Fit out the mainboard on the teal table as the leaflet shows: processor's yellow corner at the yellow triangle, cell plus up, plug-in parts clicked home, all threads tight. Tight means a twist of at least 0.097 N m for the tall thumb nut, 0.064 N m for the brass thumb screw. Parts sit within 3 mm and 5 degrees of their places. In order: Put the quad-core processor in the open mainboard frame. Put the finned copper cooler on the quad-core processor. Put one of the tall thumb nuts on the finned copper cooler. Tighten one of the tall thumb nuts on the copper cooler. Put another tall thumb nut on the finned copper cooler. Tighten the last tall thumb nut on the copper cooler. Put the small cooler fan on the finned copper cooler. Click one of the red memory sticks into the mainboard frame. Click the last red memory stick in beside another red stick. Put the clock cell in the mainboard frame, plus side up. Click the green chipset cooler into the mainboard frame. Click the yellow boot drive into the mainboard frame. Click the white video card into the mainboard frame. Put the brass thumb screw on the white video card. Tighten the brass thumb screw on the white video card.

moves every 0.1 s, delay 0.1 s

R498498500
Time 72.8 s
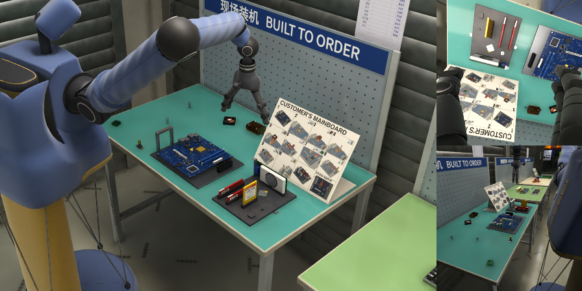C533 R528738680500600500420500560153t500408677i515590678m485590678e472627588

R498499500
hold
Re504500499
Re506498498
Re507498498
Re507498498
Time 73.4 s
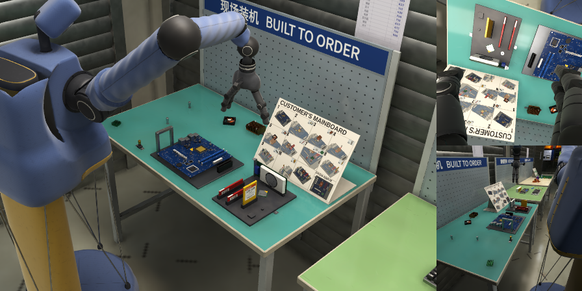C533 R528738680500600500420500560153t500408677i515590678m485590678e473626588

Re507497498
R499499500e508495498
Re510494498
Re510494497
Re510494497
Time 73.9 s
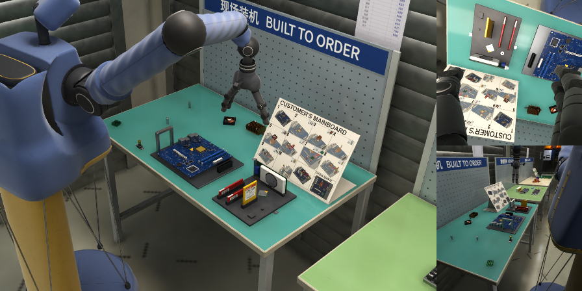C533 R528738680500600500420500560153t500408677i515590678m485590678e476623588

Re510494497
Re510493498
Re510493498
Re510493498
Re510493498
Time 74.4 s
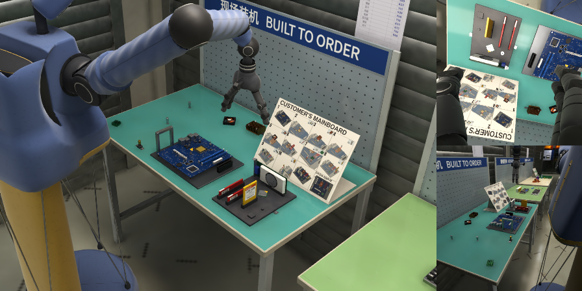C533 R529738680500600500420500560153t500408677i515590678m485590678e481618587

Re510493498
Re510493498
Re510493498
Re509493499
Re509493499
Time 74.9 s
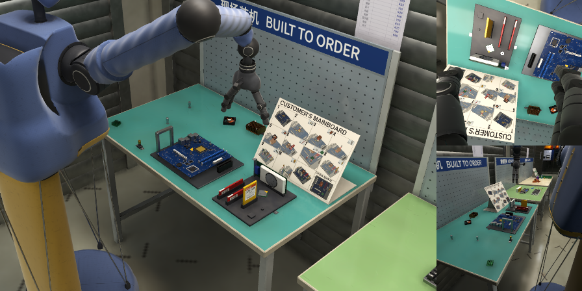C533 R528738680500600499420500560153t500408677i515590678m485590678e486613587

R498498500e509494499
Re509494499
Re509494499
R498498500e509494499
Re509494499
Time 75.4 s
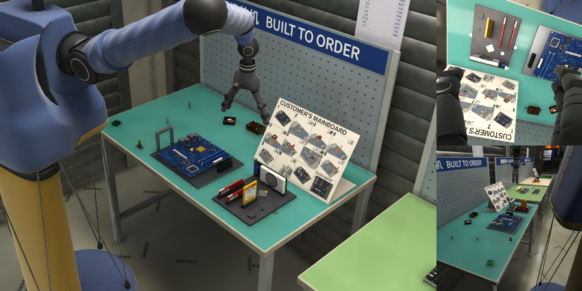C533 R528738680500600499420500560153t500408677i515590678m485590678e490608588

Re509493499
R498498500e507495499
Re505497499
Re503498499
R498496500e503498499
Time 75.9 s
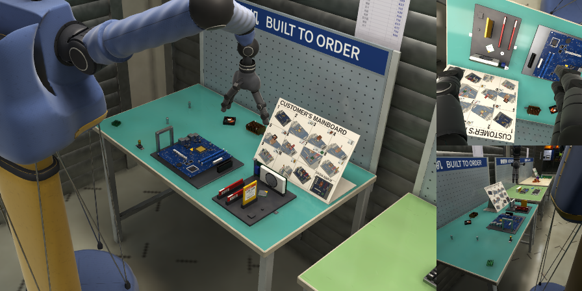C533 R528738680500600499420500560153t500408677i515590678m485590678e494605588

R498497500e503500498
Re502501498
hold
hold
hold
B496501496
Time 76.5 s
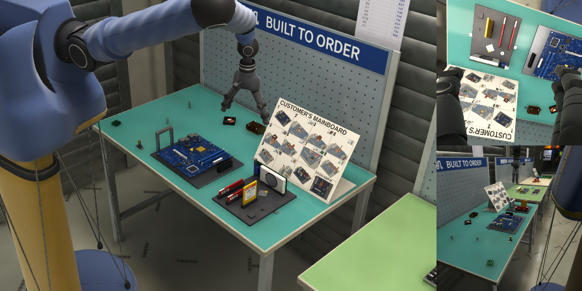C533 R528738680500600499420500560153t500408677i515590678m485590678e495604588

B484505484
B471509471
B465511465
B468509469
B480506481
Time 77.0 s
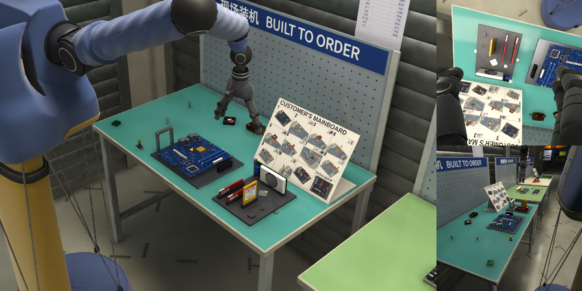C533 R519738660500600499424500565153t500408677i515590678m485590678e478603570

hold
hold
hold
hold
hold
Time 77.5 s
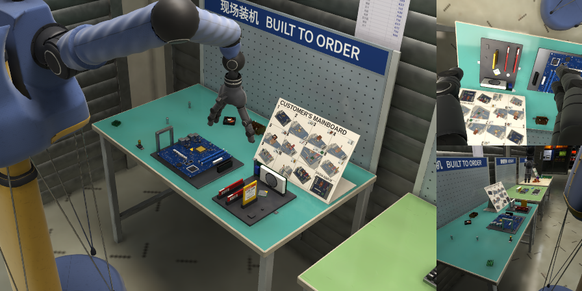C533 R515739652499600499426500568153t500408677i515590678m485590678e472604563

hold
hold
hold
hold
hold
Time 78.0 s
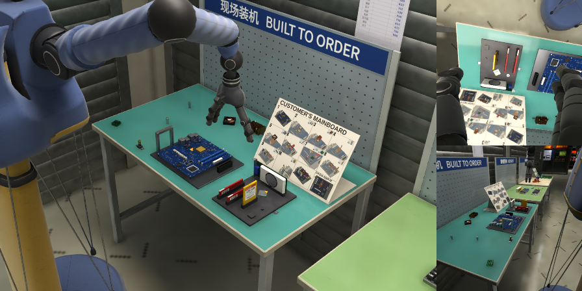C533 R513737651500600500426500568153t500408677i515590678m485590678e471604563

hold
R497497498
R498498498
R500500498
R502501498501500500500e500509494
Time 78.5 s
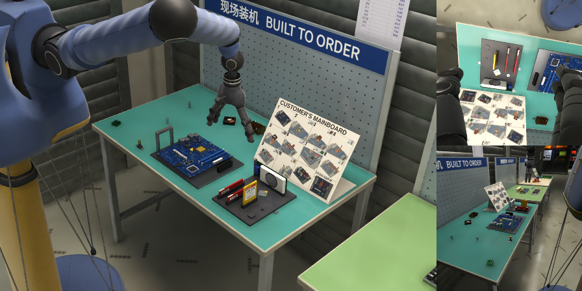C533 R514738650500600499426500568153t500408677i515590678m485590678e471604563

R503501498e500511492
R504501496501501499500e499511491
R504502495e500511492
R503503495501501499500e499511492
R504504495e500513492
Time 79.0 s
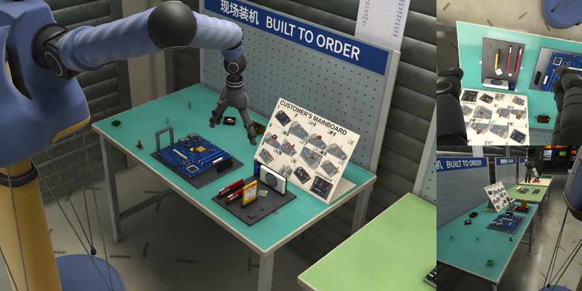C533 R516739649500600501427500568153t500408677i515590678m485590678e471608560

R505505494501500500500e500515491
R506506494501500500500e500515490
R506506494e501516491
R506507494501500499500e500518490
R506509494502500499500e500520491
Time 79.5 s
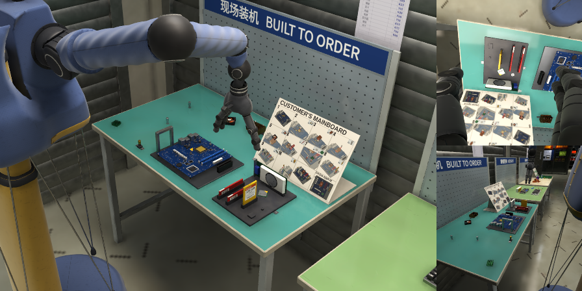C533 R520743646500600503427498569153t500408677i515590678m485590678e471615555

R506509494e500520490
R506510495501500500500e502522492
R507511495501500500500e503522494
R507512496501500500500e503524493
R507513497501499500500e504523495
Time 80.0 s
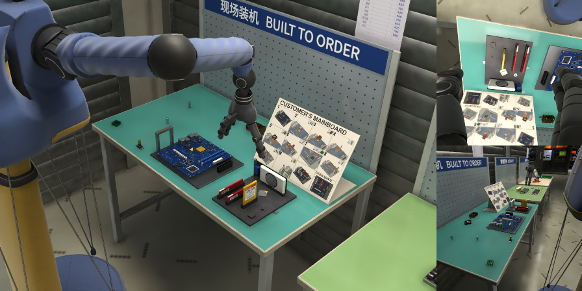C533 R524749643500600506427496568153t500408677i515590678m485590678e471625551

R506514498501499500500e505524497
R506514499501499500500e505525497
R506515500501498500500e505525497
R506515501e506524499
R505515502500498500500e507523501
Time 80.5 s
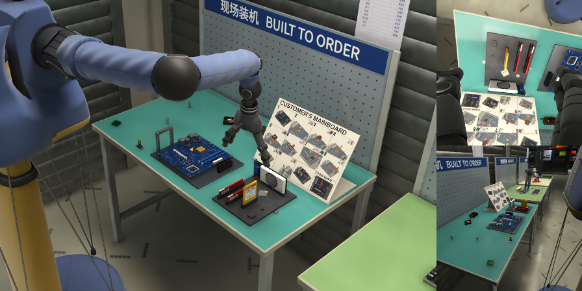C533 R528757642499600508426494567153t500408677i515590678m485590678e473638548

R505516504500497500500e507524501
R506515505501497500500e508525504
R506515506500497500500e509523505
R506514507500497500500e509520506
R505514508500496500500e509521506
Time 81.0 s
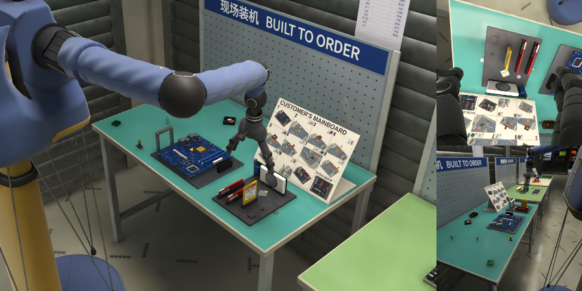C533 R532767644498600509422492563153t500408677i515590678m485590678e477650549

R505514509500496499500e509520507
R506512510499496499500e511519509
R505513510499496500500
R506510510499495500500
R505510510499495499500
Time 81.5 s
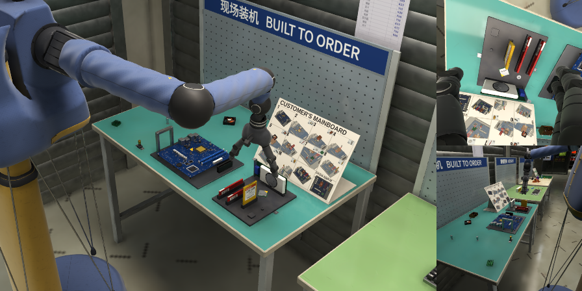C533 R536775649497600509418492557153t500408677i515590678m485590678e482660554

R506509512499495499500
R506507511499496499500
R506506511499496499500
R506506511499495499500
R506505511499495499500
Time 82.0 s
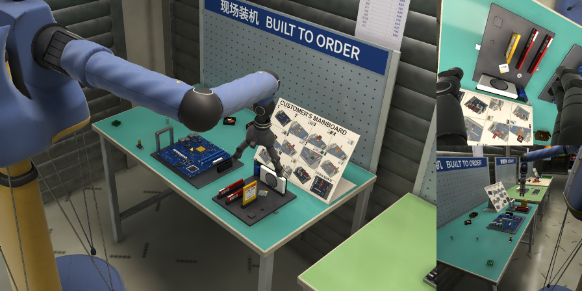C533 R540780654497600507413494549153t500408677i515590678m485590678e487667560

R506503511498496499500
R506502510498496498500
R505502510499496498500
R505501509499496499500
R505500508498496499500e509501512
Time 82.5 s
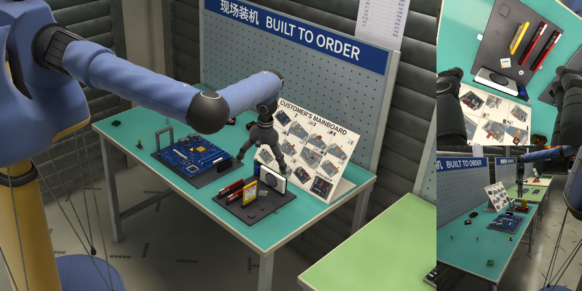C533 R544783660498600504409496542153t500408677i515590678m485590678e492672566

R504500507498497499500
R505499508498497498500
R504500507499497499500e508497510
R503499505499498499500e507493509
R504497504499498499500
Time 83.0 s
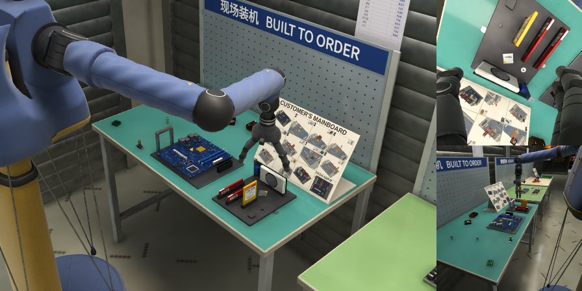C533 R547784664499600501407498537153t500408677i515590678m485590678e496673572

R503497504499498499500
R501498503
R499499502500499500500
hold
R499498501
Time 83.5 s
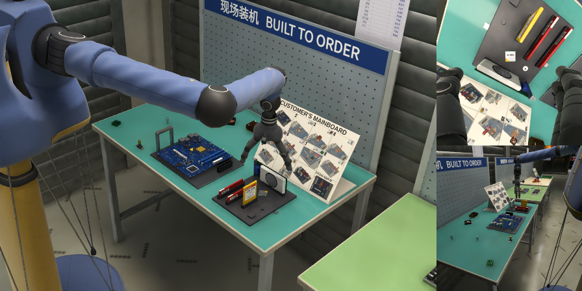C533 R549784665500600500406500534153t500408677i515590678m485590678e497672574

hold
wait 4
R497497499
R497496499
hold
R498498500
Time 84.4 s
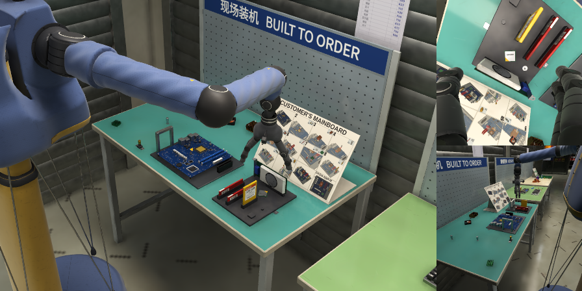C533 R549783665500600500406500534153t500408677i515590678m485590678e497672574

hold
R498499500t500503500i500497500m500497500
R498507500t500512500i500489500m500489500
R498516500i500488500m500488500
R498521499t500510499i500489499m500489499
R499521499500500499500t500508499i500490499m500490499
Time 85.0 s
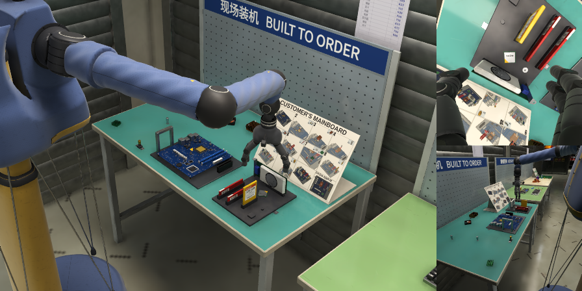C533 R549788665499600500406499534137t500420677i515578679m485578679e497672575

R498521499t500507500i500489500m500489500
R498521499t500506500i500488500m500488500
R498520500t500506500i500488500m500488500
R498521499t500507500i500488500m500488500
R498521500500499500500t500496500i500488500m500488500
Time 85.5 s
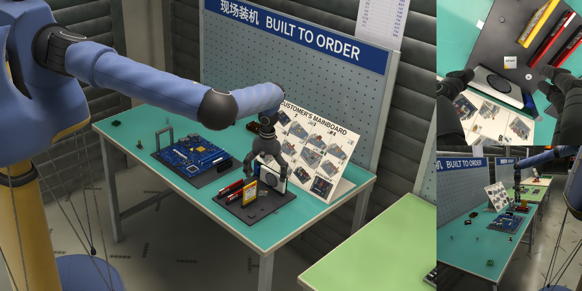C533 R548800665500600500406500534109t500430676i515561678m485561678e498675577

R498518499i500488500m500488500
R498510500i500488500m500488500
Ri500488500m500488500
Ri500488500m500488500
Ri500488500m500488500
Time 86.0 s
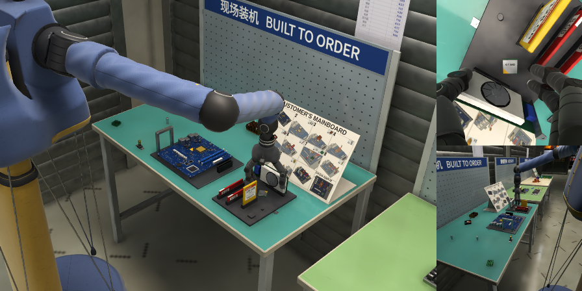C533 R548807665500600500406500533097t500424677i515543678m485543678e499678578

Ri500488500m500488500
Rt500520500i500496499m500496499
Rt500535499i500489497m500489497
Rt500545496i500480494m500480494
Rt500537493i500477493m500477493
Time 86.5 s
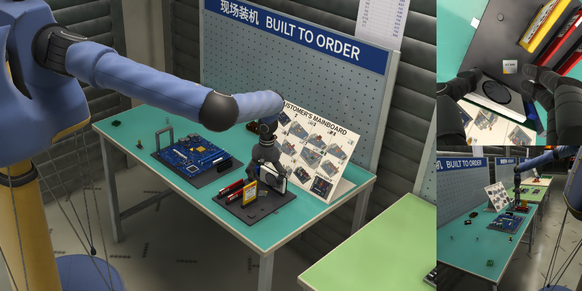C533 R548807665500600500406500533056t500450677i515528676m485528676e499678578

Rt500530491i500480494m500480494
R499499500t500496503i500514505m500514505
R498506500t500491506
R497514500e503503506
R497519500
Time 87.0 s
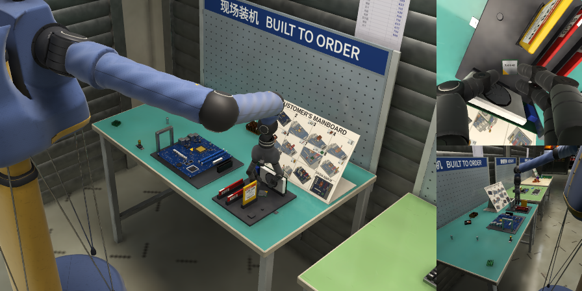C533 R548809665500600500406500533033t500470676i515525677m485525677e499678579

R498519500
R498516500
R498511500500500499500
R498505500
hold
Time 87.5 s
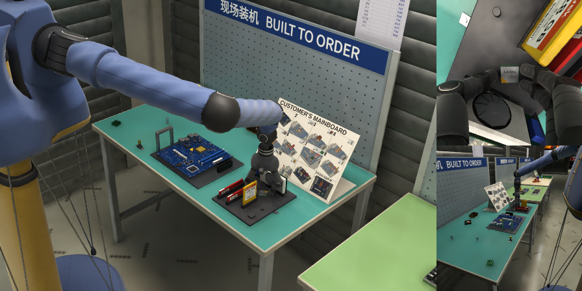C533 R548818665500600500406500533037t500469677i515527677m485529678e501680581

Ri500503501
Ri500504501
R497500500t500503500i500499501m500498500
R497499500t500505500i500497500m500496500
R496498500t500505500i500496500
Rt500505500i500496500m500496500
Rt500505500i500496500m500496500
